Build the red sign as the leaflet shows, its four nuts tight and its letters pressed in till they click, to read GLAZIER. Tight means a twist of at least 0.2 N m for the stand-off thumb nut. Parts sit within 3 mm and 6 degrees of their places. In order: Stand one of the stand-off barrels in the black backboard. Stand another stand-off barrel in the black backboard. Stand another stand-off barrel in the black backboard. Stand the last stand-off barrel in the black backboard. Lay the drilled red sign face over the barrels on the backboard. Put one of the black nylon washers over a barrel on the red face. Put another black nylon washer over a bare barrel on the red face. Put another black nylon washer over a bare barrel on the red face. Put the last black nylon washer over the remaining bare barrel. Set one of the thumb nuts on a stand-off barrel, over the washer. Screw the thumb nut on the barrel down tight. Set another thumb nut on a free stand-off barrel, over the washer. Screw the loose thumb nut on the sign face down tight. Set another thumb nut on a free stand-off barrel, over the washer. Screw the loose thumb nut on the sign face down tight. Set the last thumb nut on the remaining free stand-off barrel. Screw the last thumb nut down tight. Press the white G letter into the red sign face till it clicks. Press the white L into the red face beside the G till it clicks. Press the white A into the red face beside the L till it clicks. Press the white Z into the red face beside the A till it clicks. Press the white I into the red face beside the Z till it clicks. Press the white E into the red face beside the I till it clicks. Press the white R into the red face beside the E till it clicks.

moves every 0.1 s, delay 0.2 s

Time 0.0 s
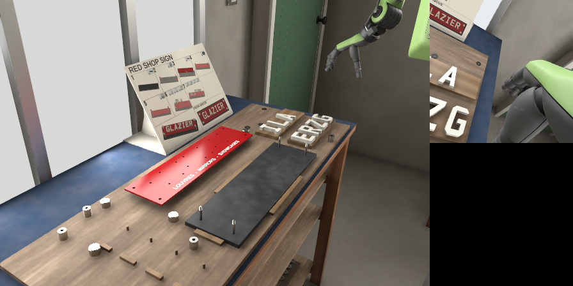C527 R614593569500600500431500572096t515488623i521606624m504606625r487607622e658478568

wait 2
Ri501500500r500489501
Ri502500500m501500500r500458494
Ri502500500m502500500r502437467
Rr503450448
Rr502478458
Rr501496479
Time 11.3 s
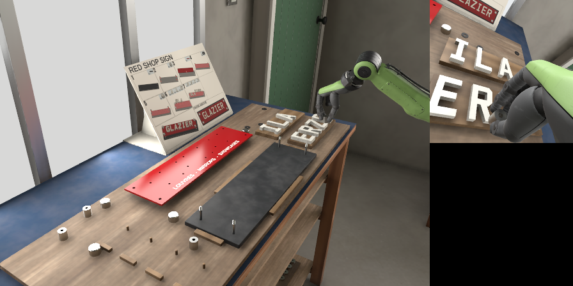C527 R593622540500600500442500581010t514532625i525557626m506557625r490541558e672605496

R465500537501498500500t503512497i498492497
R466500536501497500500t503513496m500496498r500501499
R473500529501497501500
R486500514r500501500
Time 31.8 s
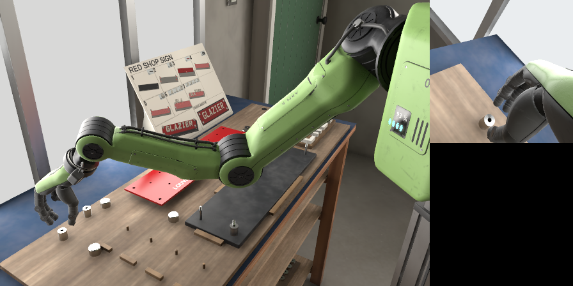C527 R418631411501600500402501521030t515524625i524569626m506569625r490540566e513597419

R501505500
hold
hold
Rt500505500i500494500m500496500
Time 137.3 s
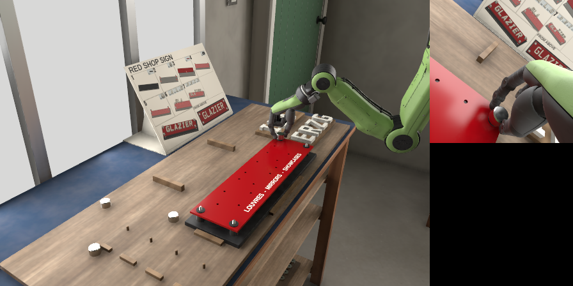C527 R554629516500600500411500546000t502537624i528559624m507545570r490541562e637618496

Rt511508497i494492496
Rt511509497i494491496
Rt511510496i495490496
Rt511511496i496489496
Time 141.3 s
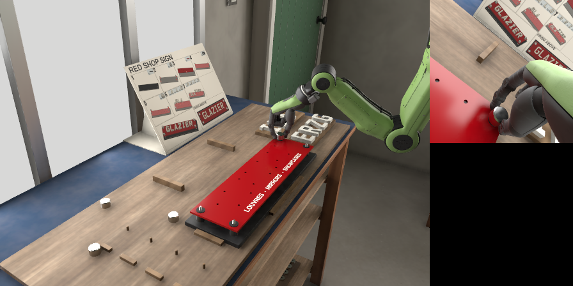C527 R554629516500600500411500546001t503536624i527560625m507545570r490541562e637618496

Rt512509497i494491496
Rt512510497i494490496
Rt512512496i496489496
Ri497488496
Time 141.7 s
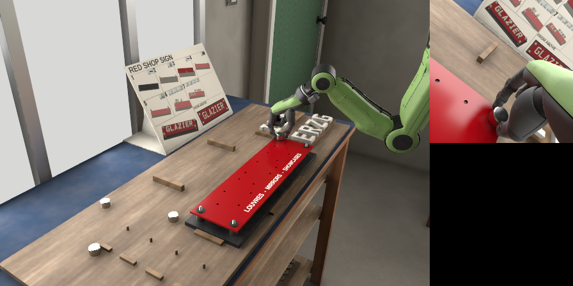C527 R553629516500600500411500546006t506533624i522562625m507545570r490541562e637618496

Rt505500499i497500499
Rt503498500i499502500
Rt501496500i500504500
Rt499497500i502503500
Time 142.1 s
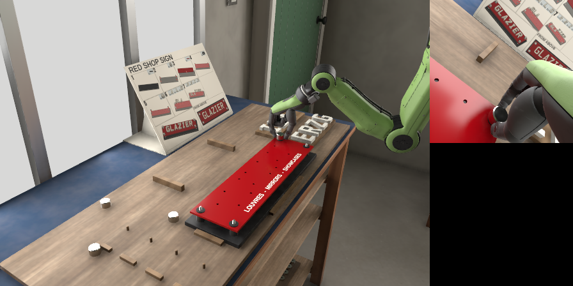C527 R554629516500600500411500546010t513530624i515565625m507545570r490541562e638618496

Rt494499500i507501500
Rt488504500i512497500
Rt487507500i513493500
Rt492508499i508492499
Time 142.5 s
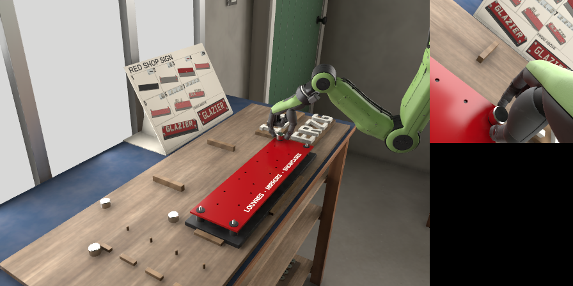C527 R554629516500600500411500546015t510527624i520568625m507545570r490541562e638618496

Rt500509499i501491498
Rt507511499i495489498
Rt510512499i493488497
Rt511508499i494491497
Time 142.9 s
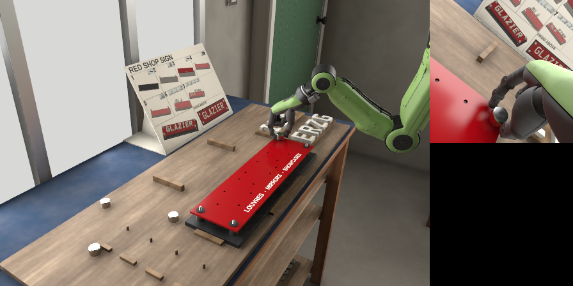C527 R554629516500600500411500546002t500535624i530560624m507545570r490541562e638618496

hold
Rt511507498i494491496
Rt511508498i494491496
Rt511509497i494491496
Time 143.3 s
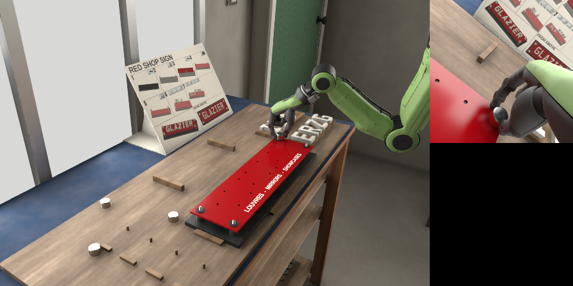C527 R554629516500600500411500546002t503536624i527560625m507545570r490541562e637618496

Rt511511496i495490496
Rt511512496i496489496
Ri496488496
Rt508513496i498488496
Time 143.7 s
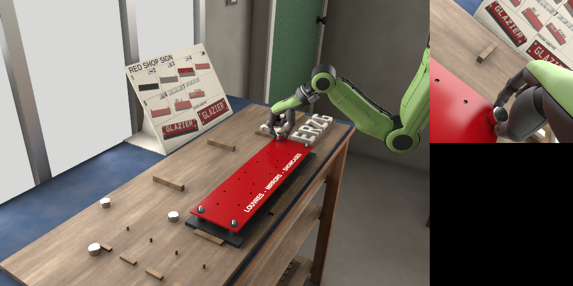C527 R554629516500600500411500546007t510532624i520564625m507545570r490541562e637618496

Rt502499499i498501499
Rt501496499i500504500
Rt499496500i500504500
Rt495498500i504502500
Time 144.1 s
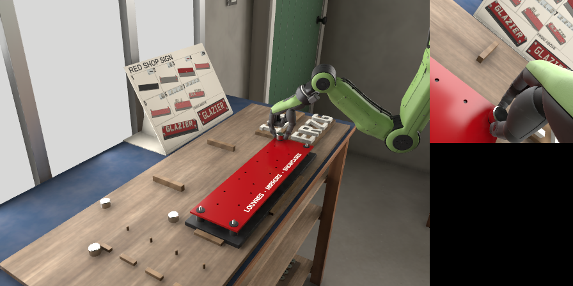C527 R554629516500600500411500546009t514531624i515565625m507545570r490541562e638618496

Rt490501500i510499500
R500500500t486506500i513495500
Rt488507500i511493500
Rt496509499i504492499
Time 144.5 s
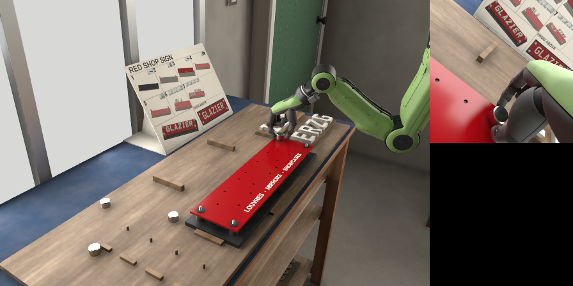C527 R554629516500600500411500546014t509527624i520568625m507545570r490541562e638618496

Rt505511499i497490498
Rt510512499i493488497
Rt511507500i494491498
hold
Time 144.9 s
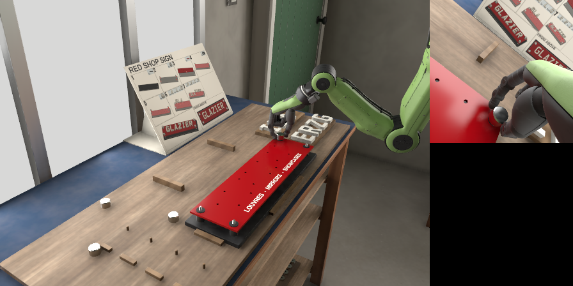C527 R554629516500600500411500546000t501538624i529559624m507545570r490541562e638618496

Rt511507498i496492496
Ri495491496
Rt511508497i494491496
Rt511509497i494491496
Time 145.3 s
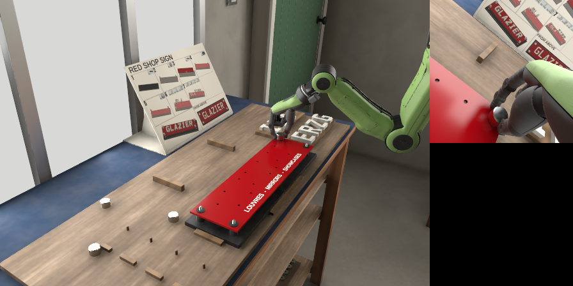C527 R554629516500600500411500546002t504535624i526560625m507545570r490541562e638618496

Rt512510496i495490496
Ri496489496
Rt509513496
Rt503500500i497501500
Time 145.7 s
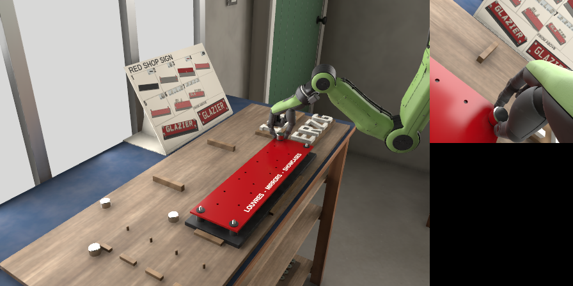C527 R554629516500600500411500546007t509532624i520563625m507545570r490541562e638618496

Rt502497500i499504500
Rt501496500i499505500
Rt498497499i502503499
Rt492500500i508500500
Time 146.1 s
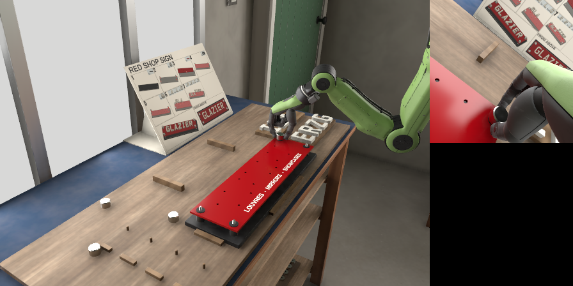C527 R554629516500600500411500546012t514529624i516567625m507545570r490541562e638618496

Rt487504500i512496500
Rt487507500i512493500
Rt493508500i507492500
Rt502510499i500491499
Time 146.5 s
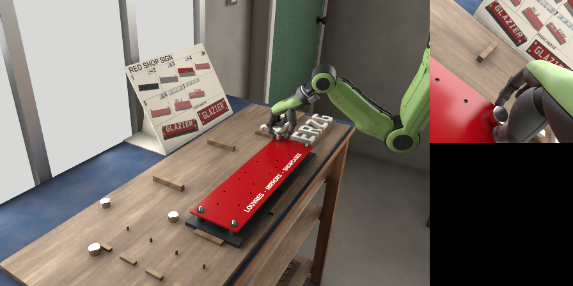C527 R554629516500600500411500546012t504529624i526566625m507545570r490541562e638618496

Rt509512498i495489497
Rt510512498i493488496
Rt510507499i494491497
Rt510506499i495492497
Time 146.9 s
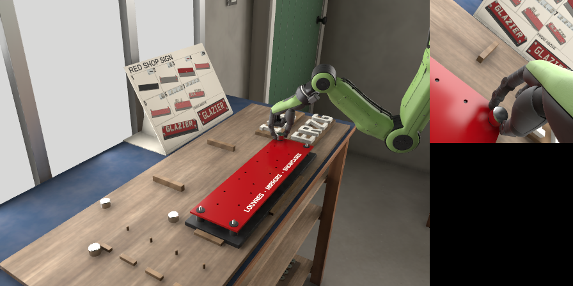C527 R554629516500600500411500546000t502537624i529559624m507545570r490541562e638618496

Rt511507498i495492496
Rt511508497i494491496
Rt511509497i494491496
Rt512510496i495490496
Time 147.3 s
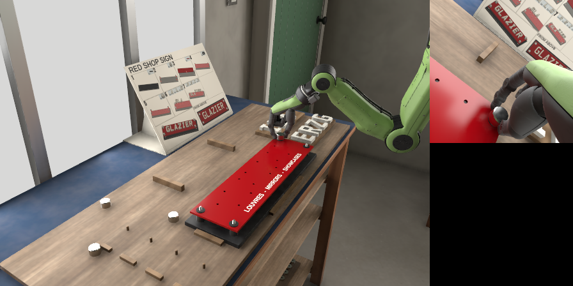C527 R554629516500600500411500546003t504535624i525561625m507545570r490541562e638618496

Ri496489496
Rt511513496i497489496
hold
Rt503499500i498502500
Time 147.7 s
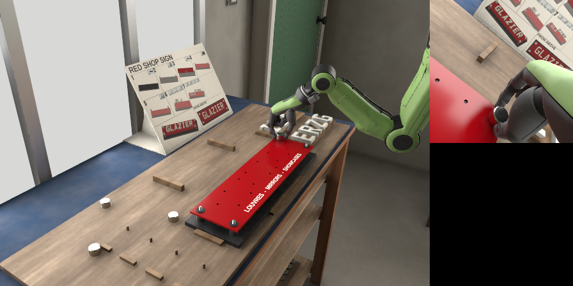C527 R554629516500600500411500546008t511531624i518564625m507545570r490541562e638618496

Rt501496500i499505500
Rt500496500i501504500
Rt495499500i506502500
Rt489503500i511497500
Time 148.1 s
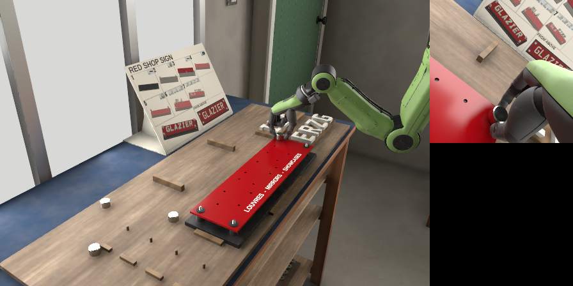C527 R554629516500600500411500546012t514529624i515567625m507545570r490541562e638618496

Rt486506500i512494500
Rt490508499i509492499
Rt498509499i502492499
Rt506511499i496490498
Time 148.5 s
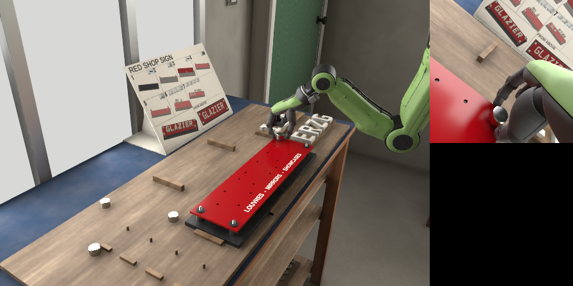C527 R554629516500600500411500546009t501531624i528564625m507545570r490541562e638618496

Rt510512499i493488497
Rt511507499i495491497
Rt511507499i495491497
hold
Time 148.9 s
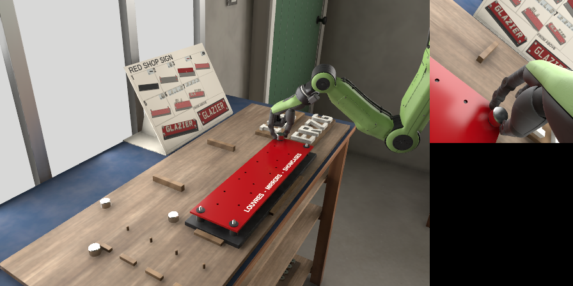C527 R554629516500600500411500546000t501537624i527560625m507545570r490541562e638618496

Rt512508498i495491496
Rt512509497i494491496
Rt513509497i494490496
Rt512510496i494489496
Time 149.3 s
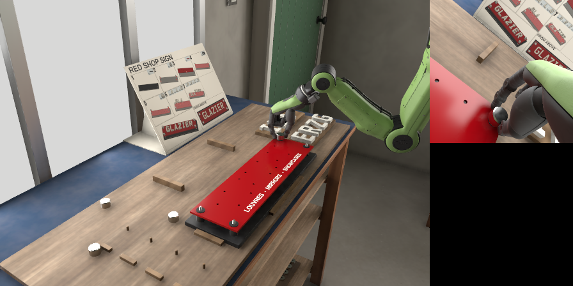C527 R554629516500600500411500546004t504534624i525562625m507545570r490541562e638618496

Rt511512496
Rt510513496i498488496
Rt504500500i498501500
Rt502497500i499504500
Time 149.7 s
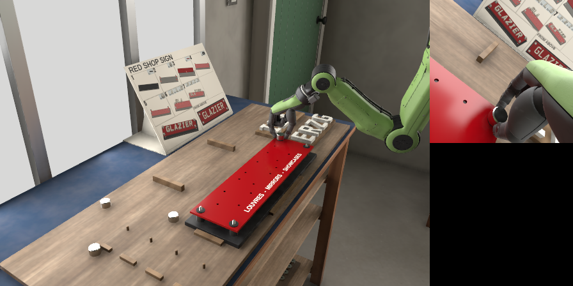C527 R554629516500600500411500546008t511531624i516564625m507545570r490541562e638618496

Rt501496500i500505500
Rt498497500i504503500
Rt491501500i509499500
Rt487505500i513495500
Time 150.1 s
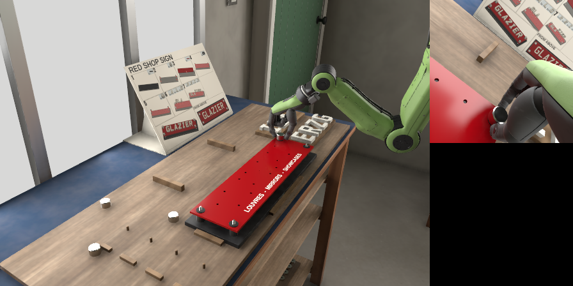C527 R554629516500600500411500546014t514527624i515568625m507545570r490541562e638618496

Rt488508499i512493499
Rt495508499i505492499
Rt503510499i498490498
Rt509512499i494488497
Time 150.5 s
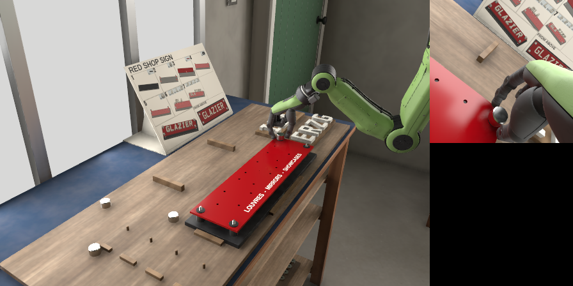C527 R554629516500600500411500546009t501531624i529564625m507545570r490541562e638618496

Rt511508500i494491498
hold
Rt511507499i495492497
R500501500t510508498i495491496
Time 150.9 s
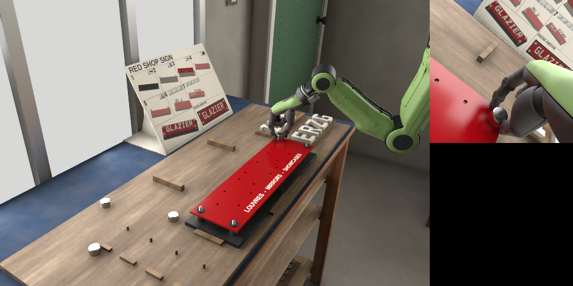C527 R554629516500600500411500546000t502537624i528559625m507545570r490541562e638618496

Rt510509497i494491496
Rt511510496i494490496
Rt511511496i495490496
Rt511512496i496489496
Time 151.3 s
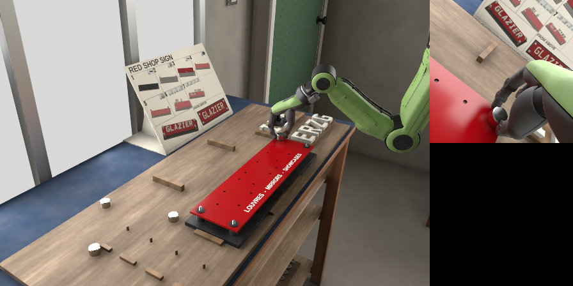C527 R554629516500600500411500546005t506533624i523562625m507545570r490541562e638618496

Ri497489496
Rt504500500i497501500
Rt502498499i499503500
Rt501496499i500505500
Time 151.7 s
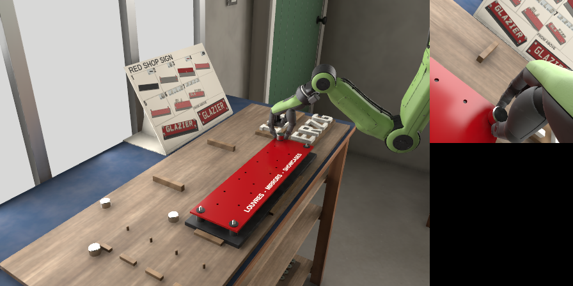C527 R554629516500600500411500546009t513531624i516564625m507545570r490541562e638618496

Rt499497499i502503499
Rt493499500i506501500
Rt487503500i511497500
Rt486507500i512494500
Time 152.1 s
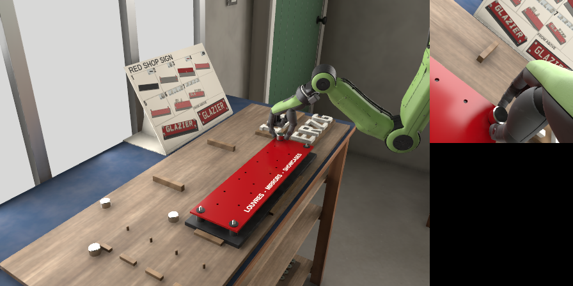C527 R554629516500600500411500546015t513527624i517568624m507545570r490541562e638618496

Rt491508500i508493500
Rt500509500i501491499
Rt508512499i496489498
Rt511512498i494488496
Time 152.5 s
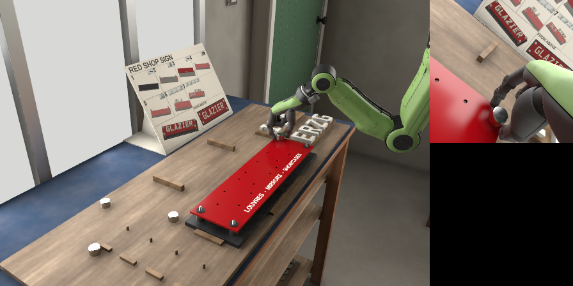C527 R554629516500600500411500546005t499534624i530562625m507545570r490541562e638618496

Rt511507499i495492497
Ri495492497
Rt511507499i495492497
Rt511508497i495491496
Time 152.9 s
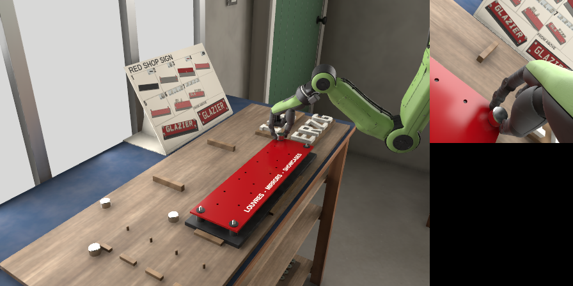C527 R554629516500600500411500546000t502537624i527559625m507545570r490541562e638618496

Rt511509497i494491496
Rt512510497i494491496
Rt512511496i495490496
Ri496489496
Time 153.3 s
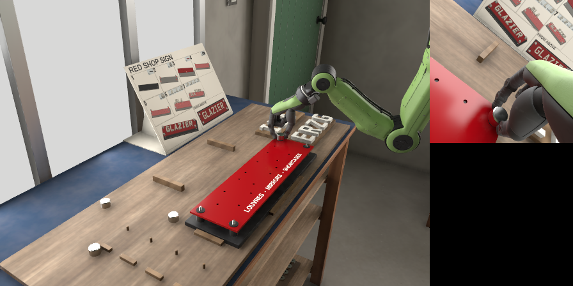C527 R554629516500600500411500546005t506534624i523561625m507545570r490541562e638618496

hold
Rt504499500i498502500
Rt502497500i499505500
Rt501496500i500505500
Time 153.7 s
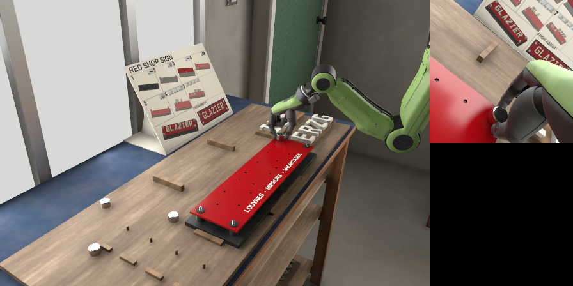C527 R554629516500600500411500546009t513530624i516563625m507545570r490541562e638618496

Rt496498500i505503500
Rt490502500i510499500
Rt486506500i513495500
Rt488507500i510493500
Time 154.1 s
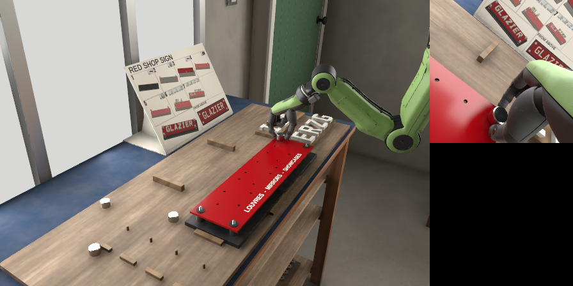C527 R554629516500600500411500546015t512527624i518569625m507545570r490541562e638618496

Rt496508499i504492499
Rt505511499i497490498
Rt510513498i493488497
Rt511508499
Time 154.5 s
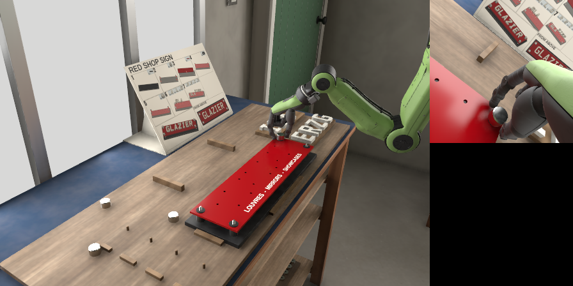C527 R554629516500600500411500546003t499535624i530560624m507545570r490541562e638618496

Rt511507499i496492497
Ri496492497
Rt511508498i495492496
Rt511509497i494491496
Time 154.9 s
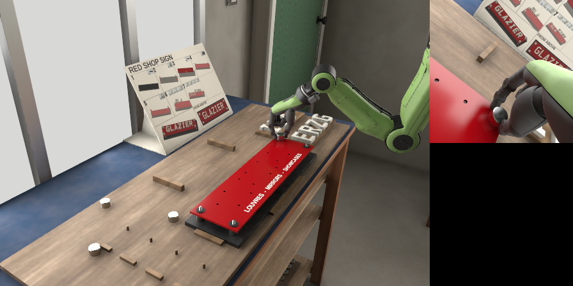C527 R554629516500600500411500546001t503536624i526560625m507545570r490541562e638618496

Rt512509496i494491496
Rt512511496i495490496
Rt511512496i496489496
R500500500t510513496
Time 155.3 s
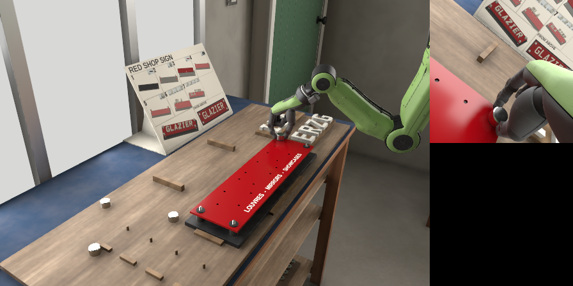C527 R554629516500600500411500546006t506533624i521562625m507545570r490541562e638618496

Rt504500500i497501500
Rt503498499i499504500
Rt502497499i500505500
Rt499498500i503503500
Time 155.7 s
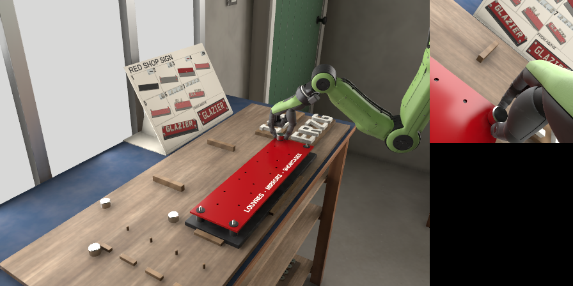C527 R554629516500600500411500546011t513529624i515565625m507545570r490541562e638618496

Rt492500500i508500500
Rt487504500i512496500
Rt487507500i512494500
Rt493508500i507493500
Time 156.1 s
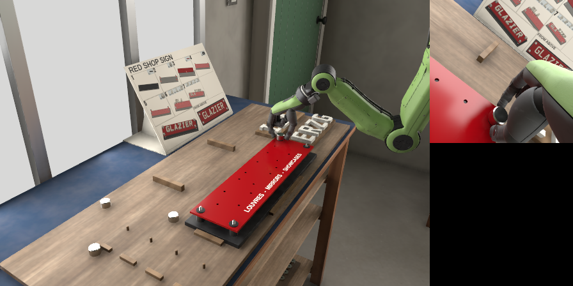C527 R554629516500600500411500546014t509527624i521568625m507545570r490541562e638618496

Rt502510500i500491499
Rt508512499i494488497
Rt510512498i493488496
Rt511508499i495491497
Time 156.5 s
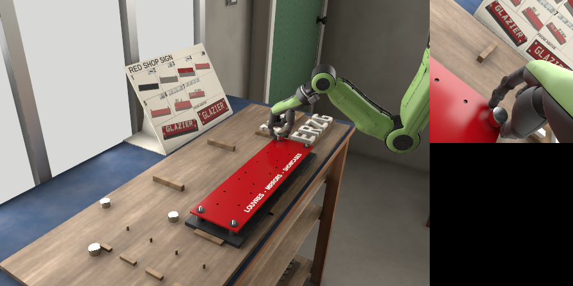C527 R554629516500600500411500546002t500535624i530560625m507545570r490541562e638618496

Ri495492497
Rt512507498
Rt512508497i494491496
Rt512509497
